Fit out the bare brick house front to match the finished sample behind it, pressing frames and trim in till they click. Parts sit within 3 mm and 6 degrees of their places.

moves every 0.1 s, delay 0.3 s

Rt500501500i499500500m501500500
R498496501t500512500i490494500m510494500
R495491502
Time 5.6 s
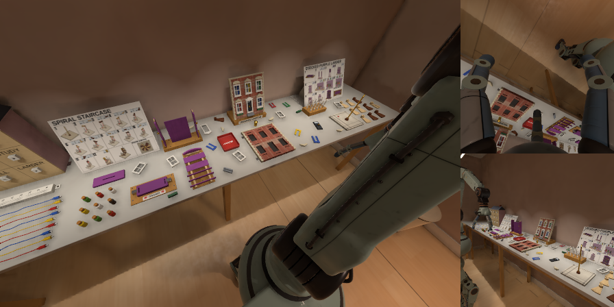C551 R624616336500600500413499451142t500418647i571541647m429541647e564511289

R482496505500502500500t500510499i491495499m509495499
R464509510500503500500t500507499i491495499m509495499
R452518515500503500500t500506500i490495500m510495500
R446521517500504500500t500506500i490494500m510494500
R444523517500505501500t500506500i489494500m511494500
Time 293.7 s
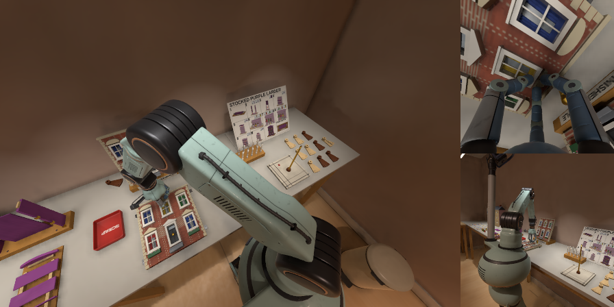C551 R422675325500600500453500588014t500484646i513507646m486507646e475548302

R498490497
R480489489
R462494480
R458500478500499500500
R465501481m500499500
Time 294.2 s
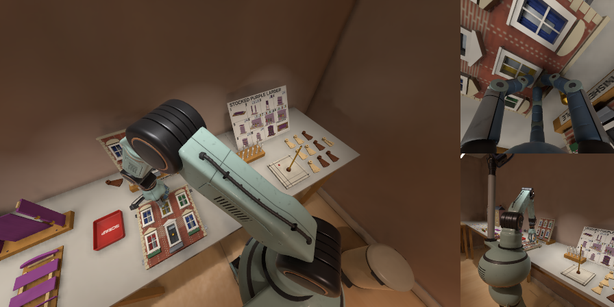C551 R422674324501600500453501588015t500484646i513508647m486508647e476547301

R481506489
R495511497
R500513500
R500512500
Ri500501500m500501500
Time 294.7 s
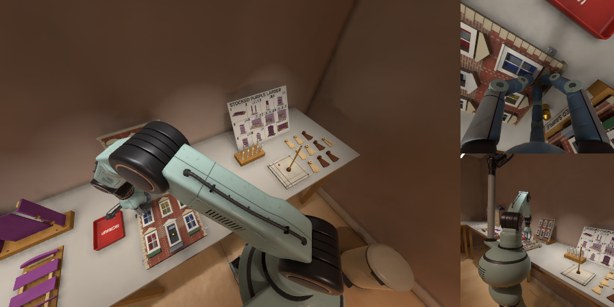C551 R404673315501600500453500588015t500484646i513508647m487508647e468555296

R501509499i500501501m500502501
R501499499
R502490497
R508489486
R515494473
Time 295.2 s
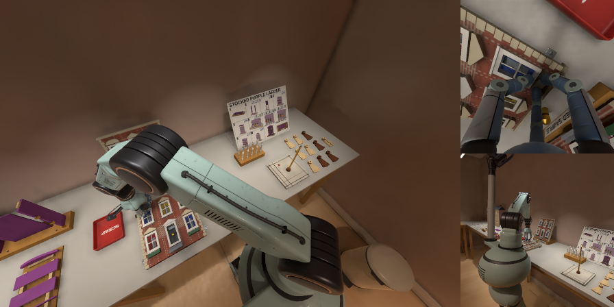C551 R403676316500600500453499588015t500484646i513507645m486506645e466557296

R521498462
R523499457
R522500460m500499500
R518501468
R510506481
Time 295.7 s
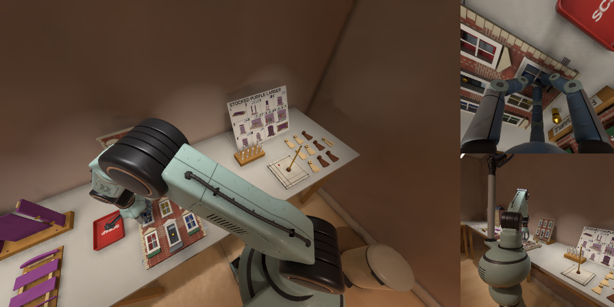C551 R410672304500600500453500588016t500484646i513508647m486508647e470548290

R503511494
R500514500
R500511501
R501511500
R501508499m501502501
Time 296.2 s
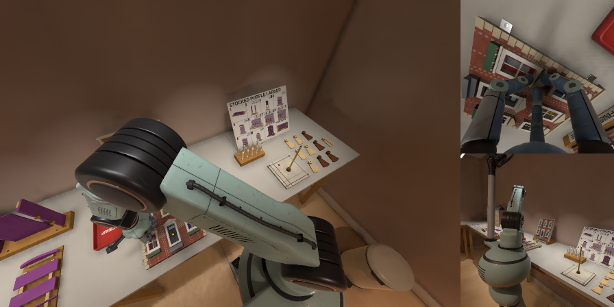C551 R417675291500600500452500588015t500484646i513508647m486507647e471544284

R501499499i500502501m501503501
R501490498
R506489489
R513494477m500499500
R517499468i500499500
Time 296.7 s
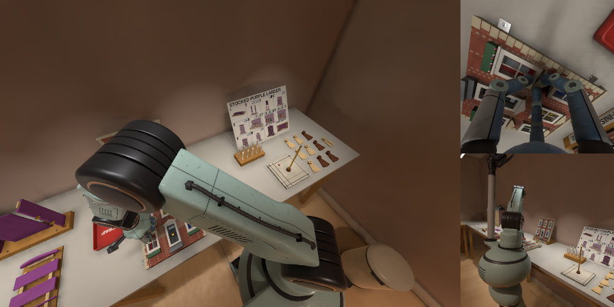C551 R417675290500600500453500588015t500484646i513508647m486508646e471544283

R518500464
R518500466
R515500472
R509504484
R503509495
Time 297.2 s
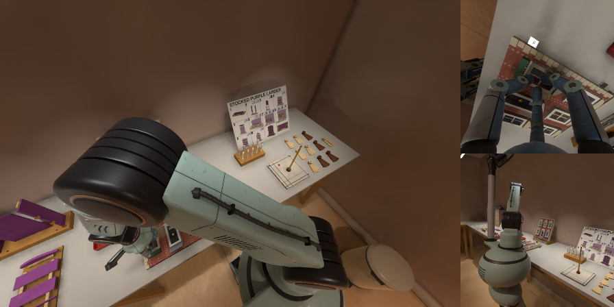C551 R424672278500600500453500588015t500484646i514508647m487508647e474538277

R500511500
R500511501
R500511500
R500508500i500502501m500502501
R500500499i500503502
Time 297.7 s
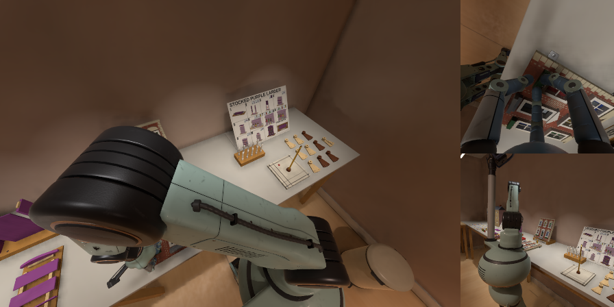C551 R428674270500600500453500588014t500484646i513506646m486507646e474538272

R504492500m501503502
R524490505
R545493510m501500500
R548496510i500499499
R540498508m500499499
